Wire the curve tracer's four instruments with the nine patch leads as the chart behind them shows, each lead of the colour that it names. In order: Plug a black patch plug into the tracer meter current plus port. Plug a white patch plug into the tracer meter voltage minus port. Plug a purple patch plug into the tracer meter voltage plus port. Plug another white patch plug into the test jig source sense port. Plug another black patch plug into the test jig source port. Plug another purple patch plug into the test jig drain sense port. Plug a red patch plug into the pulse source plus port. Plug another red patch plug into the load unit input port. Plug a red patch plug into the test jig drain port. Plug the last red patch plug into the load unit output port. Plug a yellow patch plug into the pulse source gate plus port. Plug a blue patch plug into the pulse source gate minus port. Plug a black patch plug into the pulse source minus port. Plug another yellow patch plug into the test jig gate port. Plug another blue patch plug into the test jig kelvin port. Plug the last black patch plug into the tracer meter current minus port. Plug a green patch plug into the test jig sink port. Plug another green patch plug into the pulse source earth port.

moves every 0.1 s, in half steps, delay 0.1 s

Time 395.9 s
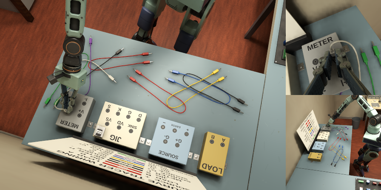C573 R420723307472577442410499543011e465606401

R501494499
R501496499499502501500
R501498499
R500498500497500500500
hold
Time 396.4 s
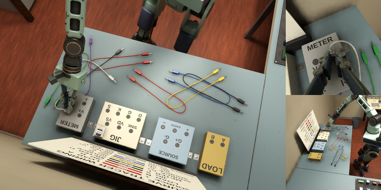C573 R420723307472577443410499543011e466606401

hold
R501498499499500501515
hold
hold
hold
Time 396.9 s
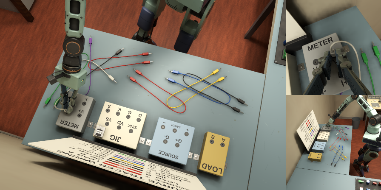C573 R420723307472577442410499543017e465606401

R500498506
R510478520
R519458536501500499500
R526452547513496496500
R531462547527494494500
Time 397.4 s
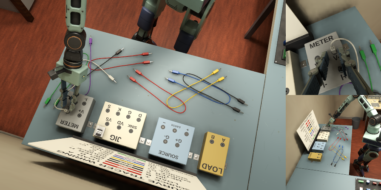C573 R422718311472577443410499543026e466601405

R532468539534492493500e631446415
R529474536536492492500e618470419
R529480538536492492500
R533482543537492494500
R529490536539492495500
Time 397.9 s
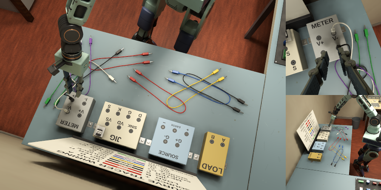C573 R430711322481591464406494535026e493589390

R529496533540492494500
R531496534539492492500
R531498534537492494500
R531500534537492494500
R534500532536492492500
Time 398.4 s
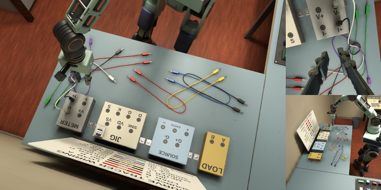C573 R439709332489599496404490525026e504592380

R534502532536492492500
R532502533536492492500
R534504532536490492500
R534504532536490492500
R534504532536492492500
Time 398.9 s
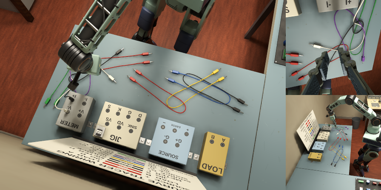C573 R448709341495596528401491513026e508599373

R534504532536492492500
R534504532536492492500
R535504533536492492500
R535504533536492492500
R533504534534492493500
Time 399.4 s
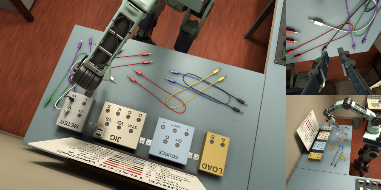C573 R457710350498581558400495503026e510610365

R539504538532492493500e527534479
R543504539526494496500
R530504527514496498500
hold
hold
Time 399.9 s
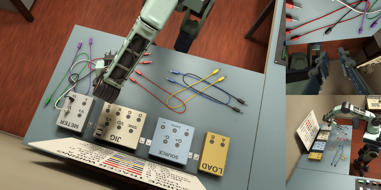C573 R467711359496565576400499496026e516617360

hold
R477510513501504499500
R450520526501508499500
R430528536500514500500
R421532538497516500500
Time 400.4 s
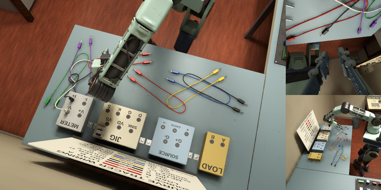C573 R462713362499564577400500498026e512619360

R418534541499518499500
R417534542500518500500
R420536542500518500500
R420538542499518501500
R423540540499518501500
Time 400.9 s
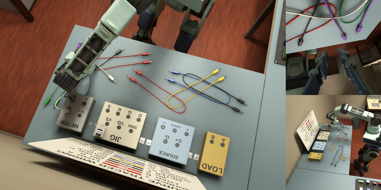C573 R440722372512564576401501516026e491632364

R426542537500516500500
R439544531500512500500
R453544523499506501500
R474540513
R490534504
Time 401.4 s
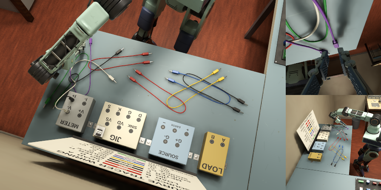C573 R422733382523564573404501529026e472650373

R497520500
hold
hold
R500504500500500500490
R500504500500500500490
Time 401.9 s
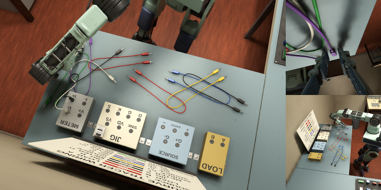C573 R420737382522564573404500528026e471655374

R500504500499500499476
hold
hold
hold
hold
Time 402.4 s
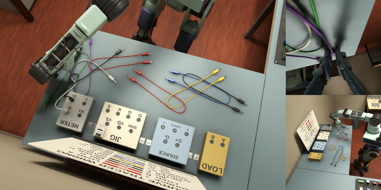C573 R420737382522564573404500528011e471655374

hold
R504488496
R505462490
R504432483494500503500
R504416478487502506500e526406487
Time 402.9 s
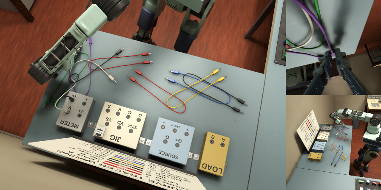C573 R420734381522564573404501528011e471652374

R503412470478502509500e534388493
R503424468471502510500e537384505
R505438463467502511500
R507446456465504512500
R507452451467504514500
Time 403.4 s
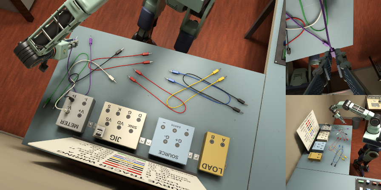C573 R421714373517581556405499530012e480623373

R507458445467502514500
R509464438465502512500
R511472434465502512500
R511478434465504512500
R509484433465504512500
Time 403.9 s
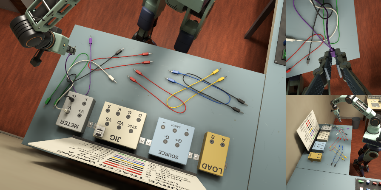C573 R424703358507596527405498533011e489603380

R511490431464502514500
R510494430464502514500
R511494428464502514500
R511496428465502512500
R511498428465502512500
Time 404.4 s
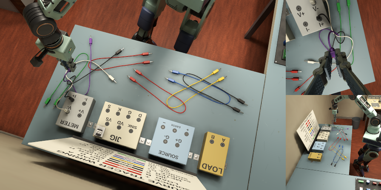C573 R427700339495600495407497536011e495591386

R511500428464502514500e515480516
R511502431464502514500
R512504430464502514500
R510508430465502512500
R509514433465502512500
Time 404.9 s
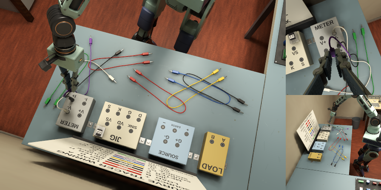C573 R430700320483591463408498539011e497586391

R509526438468502512500
R507540448474502510500
R505546461481502506500
R503544479489500502500
R500534492
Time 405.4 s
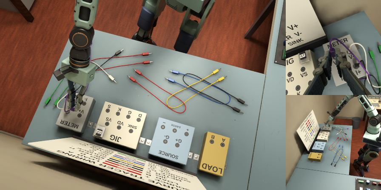C573 R432709305473578443409499541011e480592399

R500518497
hold
hold
R503498506490500504500
R502494509478500509500e407552594
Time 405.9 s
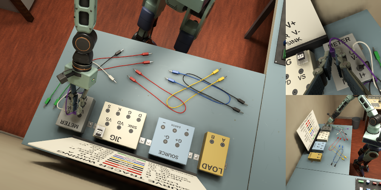C573 R432713304473576441409500541011e472597402

R498498504471500513500
R500508497471498513500
R502510496480498507500
R500504500491500502500
R501502501
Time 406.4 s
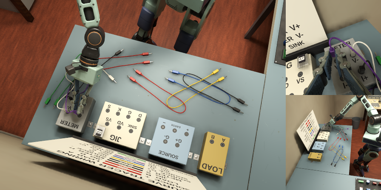C573 R433714304467560427409499541011e451615422

hold
hold
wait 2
R503502500
hold
hold
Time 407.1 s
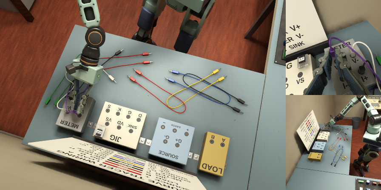C573 R433714305467560427409499541011e451615422

hold
R497510500
R497520500
R497524500
R499524501
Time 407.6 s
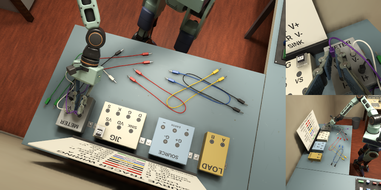C573 R433717305467560427409499541011e450617421

R500522500
R500518500
R500512500
hold
hold
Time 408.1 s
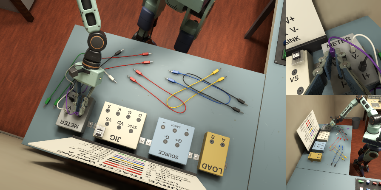C573 R433721305467559427409499541011e448622421

hold
R500510500
R500518500
R500524500501500499500e493520501
R499526499503500497500e495518497
R499532499504500496500
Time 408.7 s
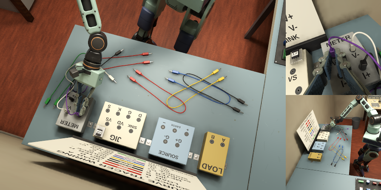C573 R433723305467559427409499541011e447624421

R499530499506500497500
R499532499
hold
hold
R499520499504500496500
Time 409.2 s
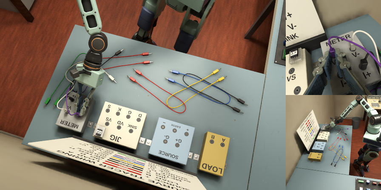C573 R433724305466559427409499541011e447626421

R500508500
R500498500503500497500
R500492500
hold
R500496500
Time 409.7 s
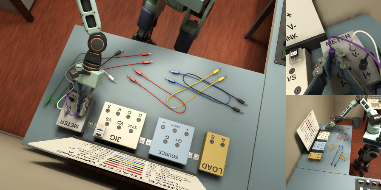C573 R432724305467560427409500541011e448624421

hold
hold
R500496503499500501515
hold
hold
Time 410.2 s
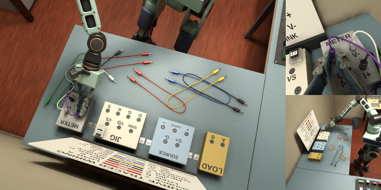C573 R432724304467560427409499541011e448624421

hold
hold
R500502500
R505492512
R517472533
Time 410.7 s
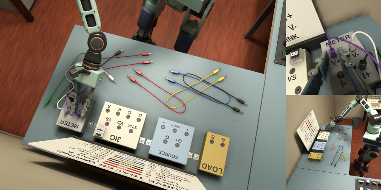C573 R432723305467560427409499541026e448624421

R522462545500504492500e509458540
R519470539503512479500
R513482529504518472500
R510486520506520471500
R510490518507520469500
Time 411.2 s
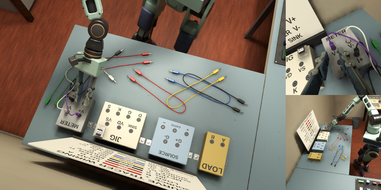C573 R437716314469565431413510548026e451613428

R509492516507520469500
R508492517506520471500
R508492517506520471500
R509492519507520469500
R510494518507520469500
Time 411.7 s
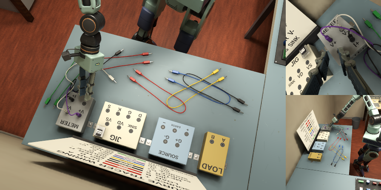C573 R439714319477576440429529564026e461599423

R510494518506520471500
R508492515506520471500
R509490516506520471500e574472436
R509492519506522471500e545486463
R506498524506522471500
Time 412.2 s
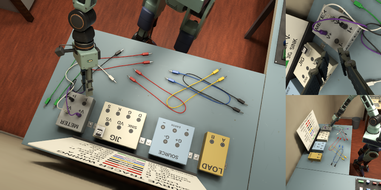C573 R442711323490584446453544577026e483586405

R510498520507520469500
R512498519509520471500
R512500519506520471500
R512500519506520471500
R510500520507520469500
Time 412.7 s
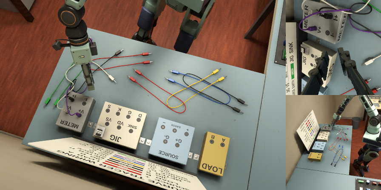C573 R445710329504587452482548586026e487585400

R513502518506520471500
R512504516505520469500
R512504519505520469500
R510504518506520471500
R510504518506520471500
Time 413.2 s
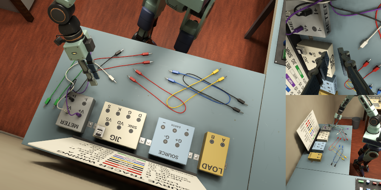C573 R448711334521586454512544589026e485588399

R510506518505520469500
R510508518505520469500
R511510515506520471500
R511510515506520471500
R511512515505520469500
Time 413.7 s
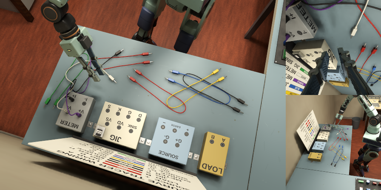C573 R451713338536581453540532586026e479593399

R508512515505520469500
R508514512505520469500
R509514513506520471500
R508516512506520471500
R508524515504518475500
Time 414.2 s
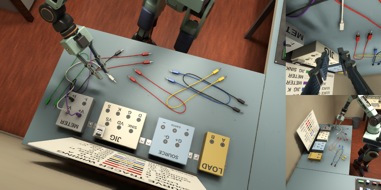C573 R453716342548571449562513577026e471600399

R512536519503514479500
R510530518502508487500
R505516509
hold
R500500500500500500500
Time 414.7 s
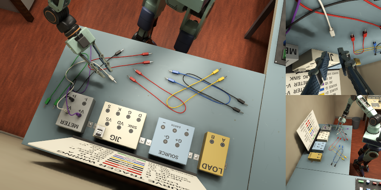C573 R455723346554564445571500570026e465606400

hold
R501512501
R507534505
R508552506
R507556505499498501500
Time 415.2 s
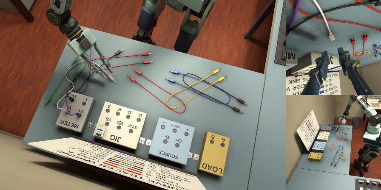C573 R456727346554564445571500570026e464608400

R503548503
R501538501e491530490
R501524501500500500500
R501510499
R500504500
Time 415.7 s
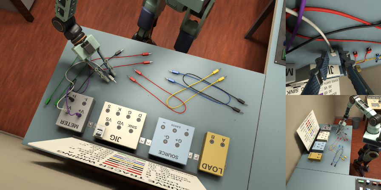C573 R457737347554564445571501571026e460617398

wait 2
R500504500500500500490
R500504500500500500490
R500504500501500501490
R499504499501500501481
hold
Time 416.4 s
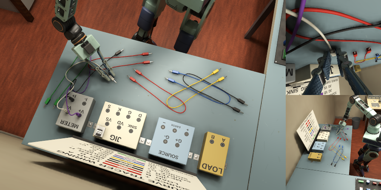C573 R457737347555563445570501571016e460617398

hold
hold
hold
R500488497
R499460493
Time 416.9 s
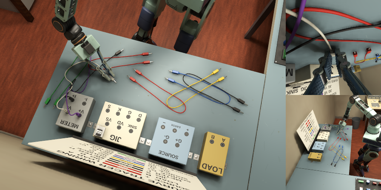C573 R457737347555564445570501571011e460617398

R499436490500496506500
R501428489498488515500
R502436487497480524500
R502450487497476527500
R501462489496476528500
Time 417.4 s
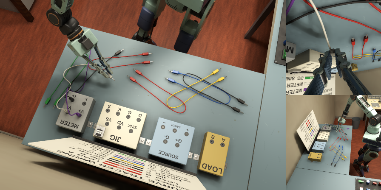C573 R457723344551569449564509576011e469603399

R499466487496476528500
R501466486496476528500
R501466483496478528500
R501468480496476528500
R501470477497476530500
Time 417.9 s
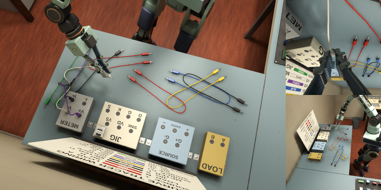C573 R458713341542580456541527587011e480592399

R501472475495476531500
R503474473495476531500
R502476472496478528500
R502478469496478528500
R502482466497476530500
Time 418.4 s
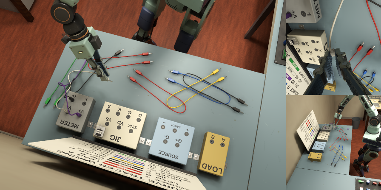C573 R458705334527588461512538592011e491584399

R502484466495476531500
R502486463494476529500
R503490465496476528500
R504492462496478528500
R504494462495478531500
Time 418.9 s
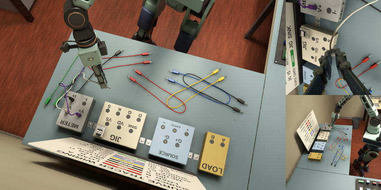C573 R459701325511592461480540589011e498581398

R504496462495476531500
R504498462496476528500
R504498462496476528500
R504500462495478531500
R504500462495478531500
